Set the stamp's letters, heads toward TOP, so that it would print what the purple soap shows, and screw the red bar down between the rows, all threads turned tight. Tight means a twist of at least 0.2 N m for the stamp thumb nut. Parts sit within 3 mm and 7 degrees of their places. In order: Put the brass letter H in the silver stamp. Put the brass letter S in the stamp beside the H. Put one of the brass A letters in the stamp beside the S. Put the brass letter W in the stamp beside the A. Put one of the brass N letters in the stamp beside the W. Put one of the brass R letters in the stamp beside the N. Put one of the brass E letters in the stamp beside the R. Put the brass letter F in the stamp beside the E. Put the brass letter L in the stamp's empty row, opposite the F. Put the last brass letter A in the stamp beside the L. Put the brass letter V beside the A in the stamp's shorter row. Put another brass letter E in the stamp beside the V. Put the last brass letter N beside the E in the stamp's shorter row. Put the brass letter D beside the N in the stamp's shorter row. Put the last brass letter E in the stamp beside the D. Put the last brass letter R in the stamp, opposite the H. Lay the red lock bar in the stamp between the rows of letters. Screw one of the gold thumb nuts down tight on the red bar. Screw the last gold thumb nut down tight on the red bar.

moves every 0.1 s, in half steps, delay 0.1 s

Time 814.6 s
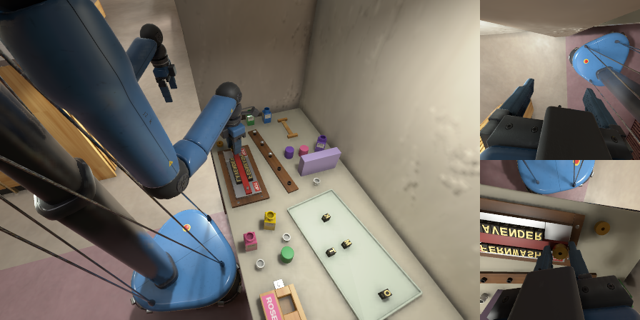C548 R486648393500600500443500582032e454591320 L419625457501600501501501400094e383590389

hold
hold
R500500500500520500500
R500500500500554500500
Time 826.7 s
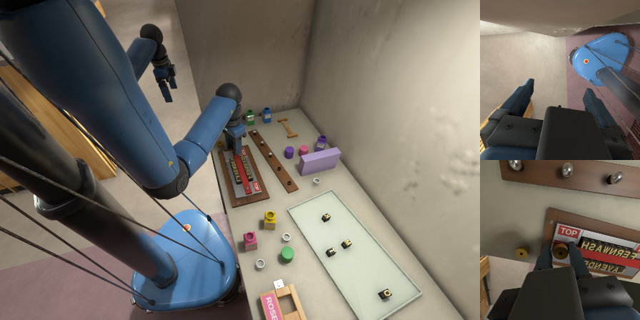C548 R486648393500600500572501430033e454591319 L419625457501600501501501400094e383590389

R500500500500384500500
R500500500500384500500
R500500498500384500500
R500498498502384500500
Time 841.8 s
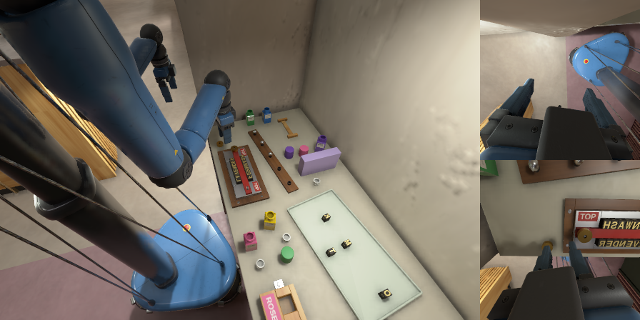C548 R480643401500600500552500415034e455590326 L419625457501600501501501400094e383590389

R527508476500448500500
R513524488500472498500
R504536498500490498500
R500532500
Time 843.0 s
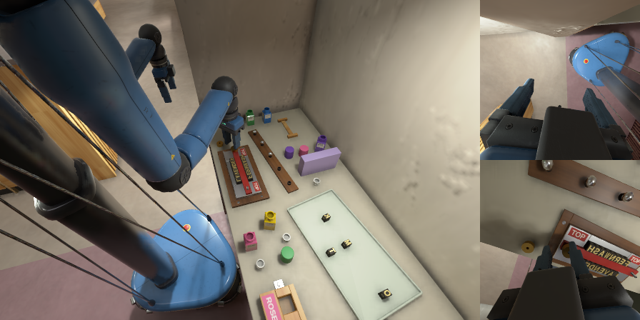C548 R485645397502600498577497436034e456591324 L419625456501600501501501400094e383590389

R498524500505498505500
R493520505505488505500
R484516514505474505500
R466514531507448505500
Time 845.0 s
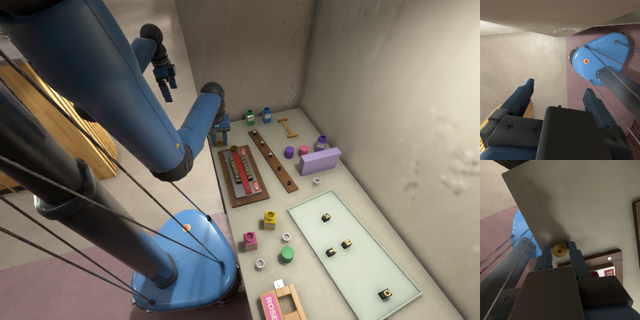C548 R471655408499600501599501510034e455590330 L419625457501600501501501400094e383590389

R500506500498500498500
R500506500
R500504500500500500466
hold
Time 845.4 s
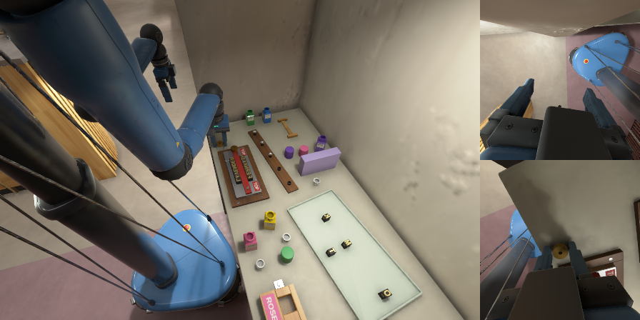C548 R471656409500600500599500510034e455590330 L419625457501600501501501400094e383590389

hold
hold
hold
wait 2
R500494500
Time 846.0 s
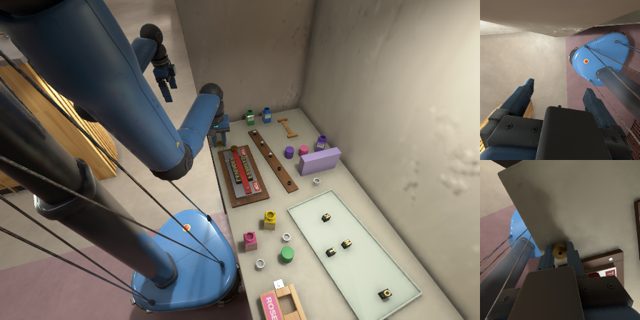C548 R471656408500600500600500510026e455590331 L419625457501600501501501400094e383590389

R500484500
R500464500
R500446500
R499442496500496500500
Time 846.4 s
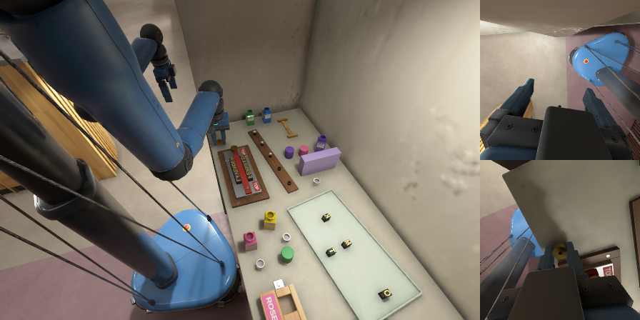C548 R471652408500600500600500510026e455590330 L419625457501600501501501400094e383590389

R503448490500490500500
R511466472500470500500
R520486449500450500500
R530498420498438500500
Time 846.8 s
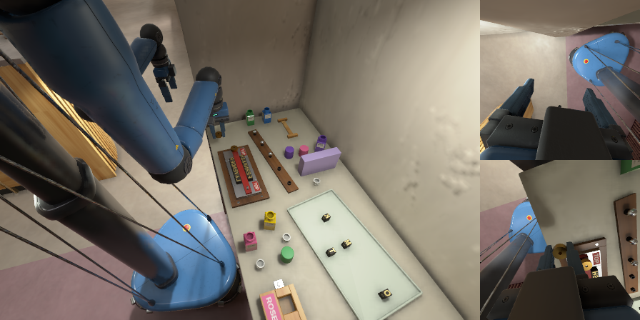C548 R472641406500600500598500521026e455590328 L419625457501600501501501400094e383590389

R540500398498430500500
R544500386500426500500
R543500382500424498500
R544500384500424498500
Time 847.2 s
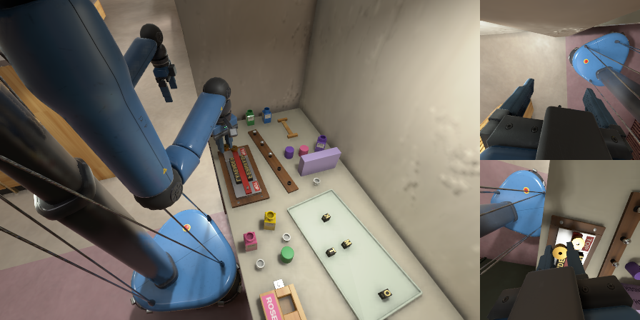C548 R480641385499600500575500567026e451591311 L419625457501600501501501400094e383590389

R544500386500426498500
R543500392498426498500
R538500402498428498500
R529502426498440500500
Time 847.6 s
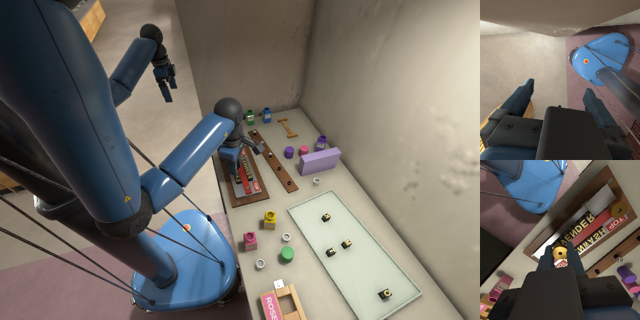C548 R489641360500600500527500596026e439589298 L419625457501600501501501400094e383590389

R518504453500454500500
R509508479500474498500
R505510491498490498500
R502506498
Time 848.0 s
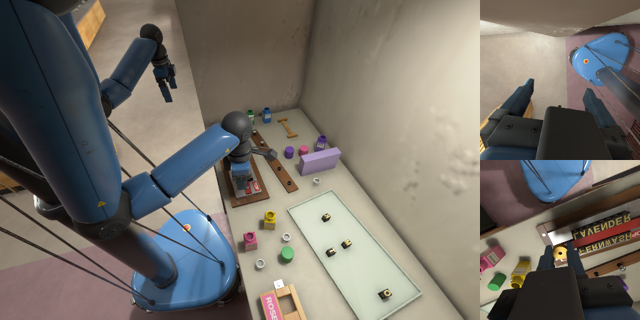C548 R493642348500600500493500600026e432588297 L419625457501600501501501400094e383590389

hold
hold
R502500502
R506500503502500500500
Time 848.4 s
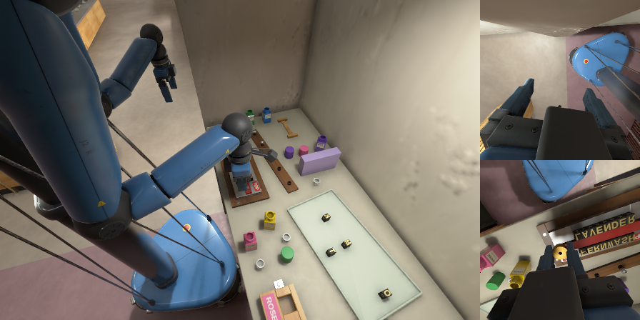C548 R494643348500600499492501600026e432588297 L419625457501600501501501400094e383590389

R511500505
R511502505
R510502503
R510500501
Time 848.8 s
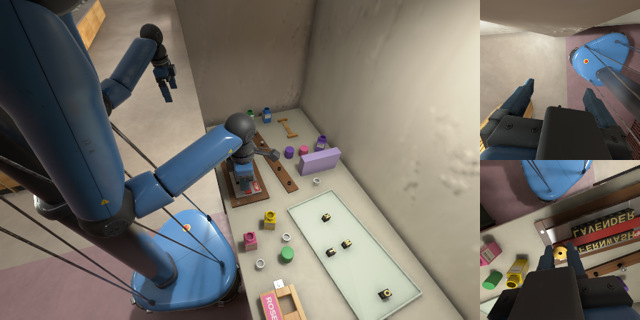C548 R496643349500600500491500600026e433588299 L419625457501600501501501400094e383590389

R510502501
R506504501
R504504499
R502504500
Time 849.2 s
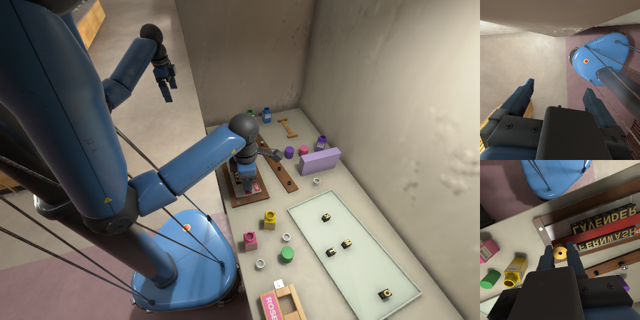C548 R498644349500600500492500600026e434589300 L419625457501600501501501400094e383590389

R500506500
R498506500
R498508498
R500510500
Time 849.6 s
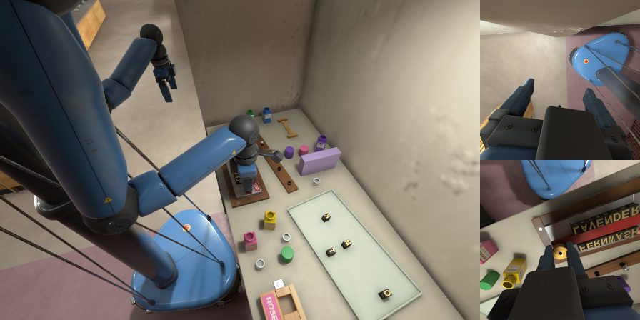C548 R498645349500600500492500600026e434589300 L419625457501600501501501400094e383590389

R500510500
R500506500
R500506500
hold
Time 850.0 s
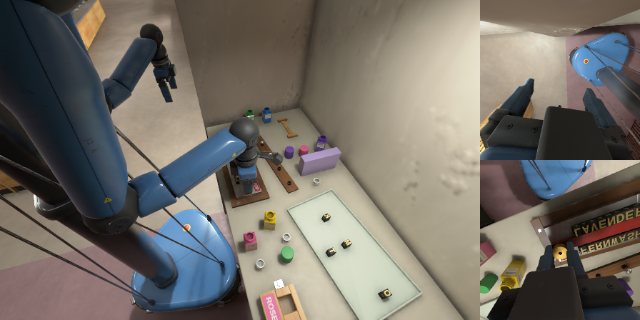C548 R498647349500600500492500600026e434589300 L419625457501600501501501400094e383590389

R500498500
hold
hold
hold
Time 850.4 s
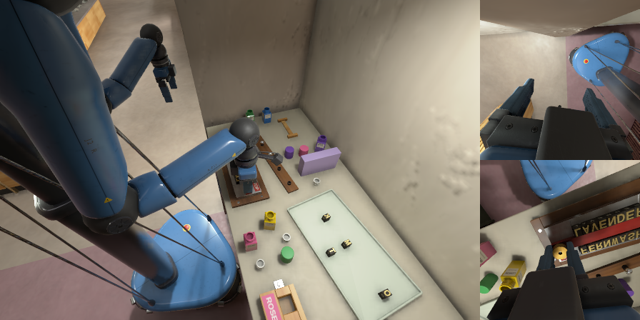C548 R498647349500600500492500600026e434589300 L419625457501600501501501400094e383590389

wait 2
R500500500500536500500
R500500500500572500500
R500500500500596500500
R500500500500610500500
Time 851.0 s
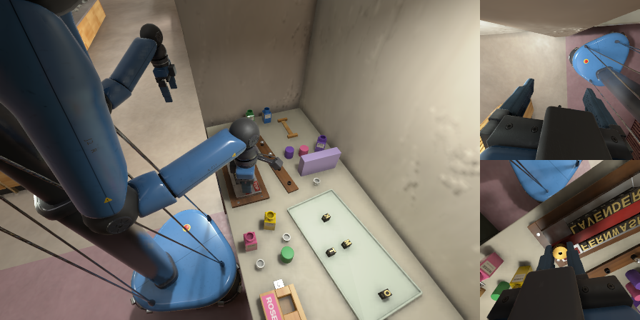C548 R498647349500600500518500598026e434589300 L419625457501600501501501400094e383590389

R500500500500614500500
R500500500500616500500
R500500500500616500500
R500500500500616500500
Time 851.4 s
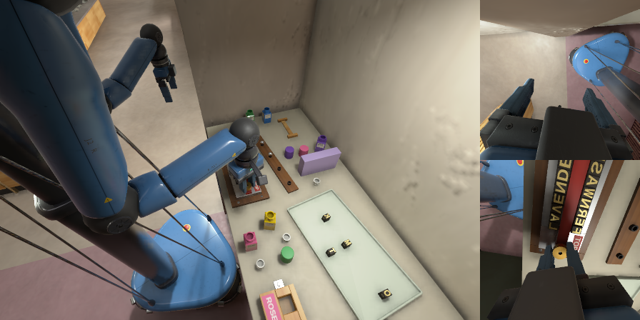C548 R498647349500600500586500551026e434589300 L419625457501600501501501400094e383590389

R500500500500616500500
R500500500500618500500
R500500500500616500500
R498500500500616500500
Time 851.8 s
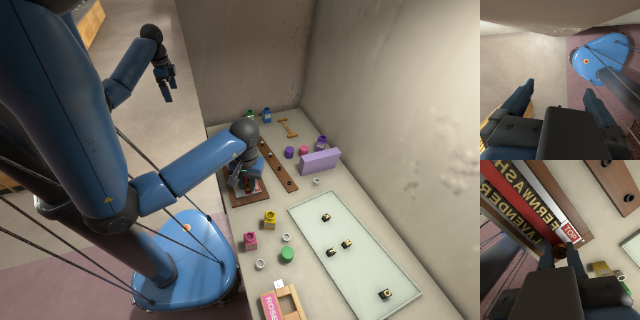C548 R498647349500600500594500466026e434589300 L419625457501600501501501400094e383590389

R498500500500616500500
R498500500500616500500
R498500500500616500500
R498500500500616500500
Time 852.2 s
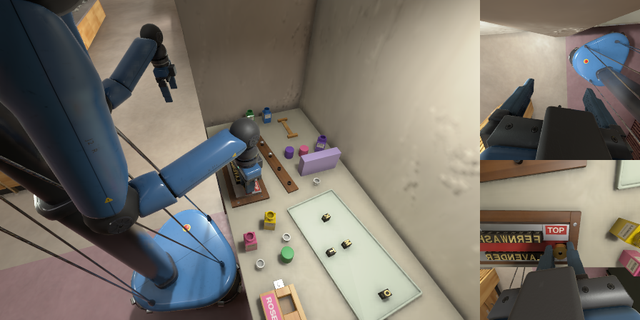C548 R498647349500600500533500406026e434589300 L419625457501600501501501400094e383590389

R498500500500616500500
R498500500500618500500
R498500500500618500500
R498500500500616500500
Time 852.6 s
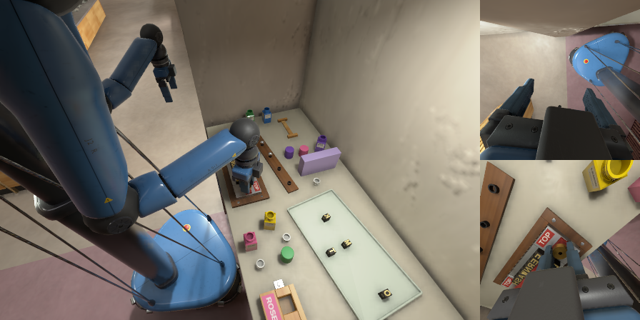C548 R498647349500600500448500414026e434589300 L419625457501600501501501400094e383590389

R498500500500616500500
R498500500500616500500
R498500500500616500500
R498500502500614500500
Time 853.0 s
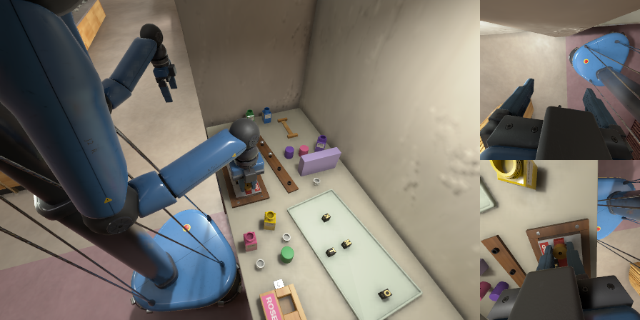C548 R498647349500600500401500486026e434589300 L419625457501600501501501400094e383590389

R500500502500604500500
R500500500500586500500
R500500500500550500500
hold
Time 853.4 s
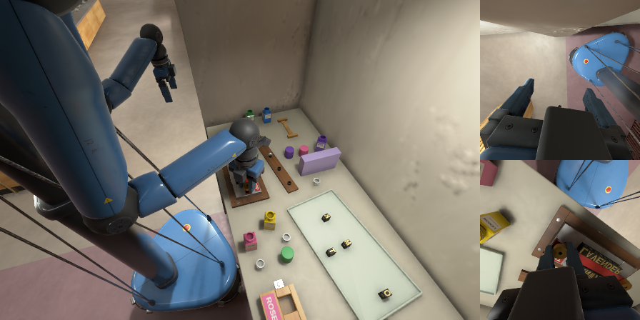C548 R498647349500600500419500559026e434589300 L419625457501600501501501400094e383590389

R500500502500502500500
hold
hold
R500500500500500500510
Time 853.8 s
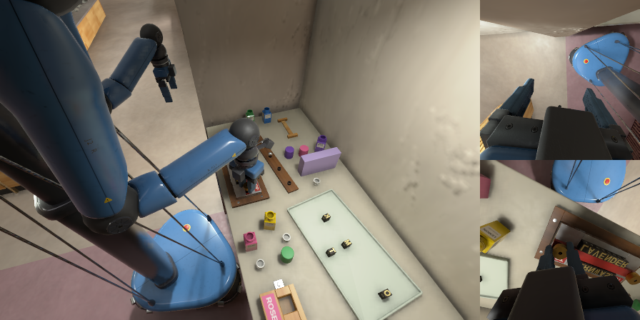C548 R498647349500600500424500564026e434589300 L419625457501600501501501400094e383590389

R500500500500500500507
hold
hold
hold
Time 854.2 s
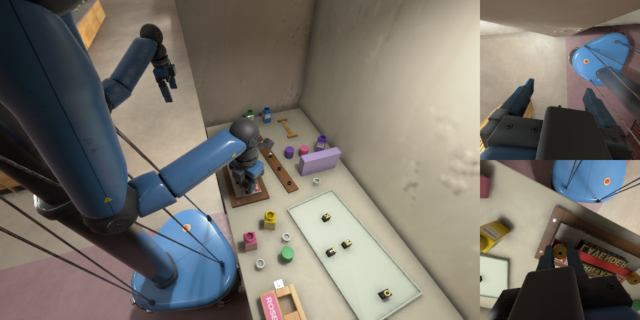C548 R498647349500600500423500564033e434589300 L419625457501600501501501400094e383590389

hold
R498500500500494500500
R498500500500466500500
R500500500500432500500
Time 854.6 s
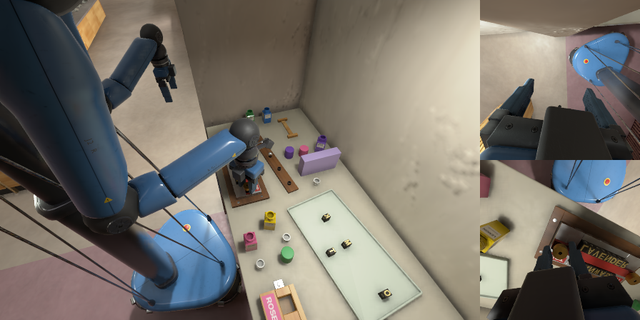C548 R498647349500600500422500563033e434589300 L419625457501600501501501400094e383590389

R500500500500404500500
R500500500500390500500
R500500500500386500500
R500500500500384500500
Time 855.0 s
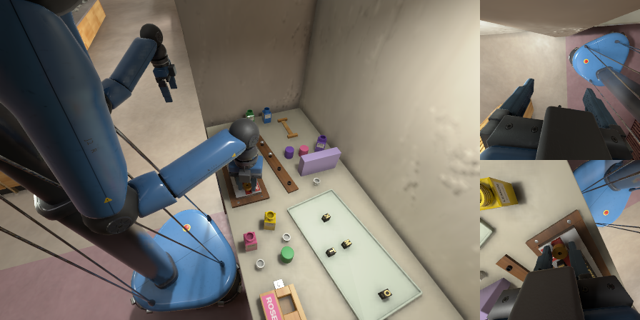C548 R498647349500600500400500502033e434589300 L419625457501600501501501400094e383590389

R500500500500384500500
R500500500500384500500
R500500500500384500500
R500498500500384500500
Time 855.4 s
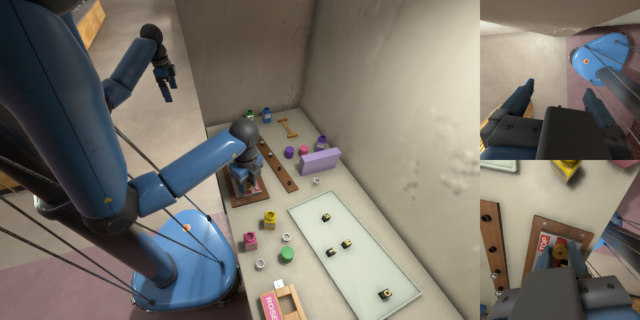C548 R498648349500600500435500424033e434589300 L419625457501600501501501400094e383590389

R500498500500384500500
R500500500500384500500
R500500500500382500500
R500500500500384500500
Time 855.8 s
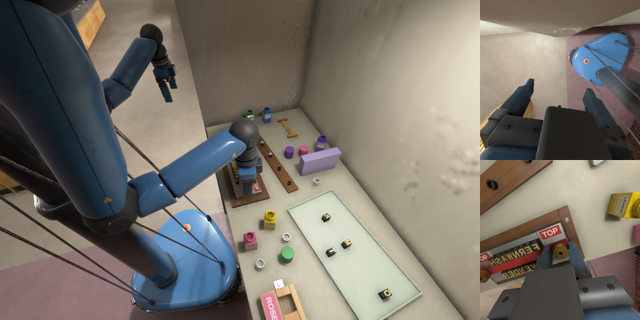C548 R498647349500600500517500402033e434589300 L419625457501600501501501400094e383590389

R500500500500384500500
R500500500500384500500
R500500500500384500500
R500500500500384500500
